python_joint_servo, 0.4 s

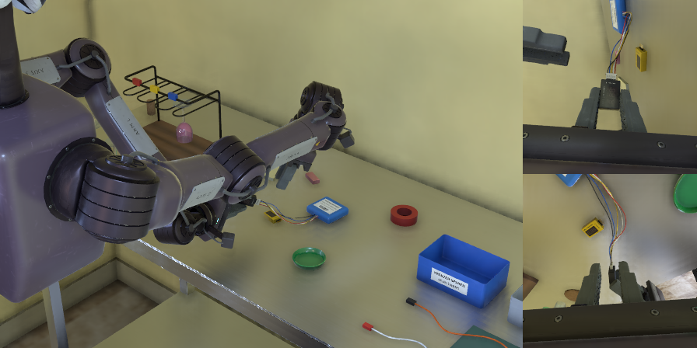R joints 68 -12 22 21 -41 -96 89, 661 -25 132, -16 35 -92, -70 -70 -14, 22. L joints 87 5 -137 90 -24 -82 -125, 600 33 82, 98 4 -19, -20 27 -94, 24. Torso joints 838. Camera -547 -1046 1067, 64 58 -50, 66 -75 -1
right.servo_j([1.183, -0.205, 0.390, 0.359, -0.721, -1.677, 1.553])
right.gripper.move(0.022)
left.servo_j([1.513, 0.091, -2.395, 1.576, -0.421, -1.439, -2.174])
left.gripper.move(0.024)
torso.move(0.838)

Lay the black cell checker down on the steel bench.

right.servo_j([1.268, -0.160, 0.387, 0.287, -0.622, -1.653, 1.453])
left.servo_j([1.578, 0.281, -2.317, 1.681, -0.345, -1.119, -2.052])
left.gripper.move(0.000)
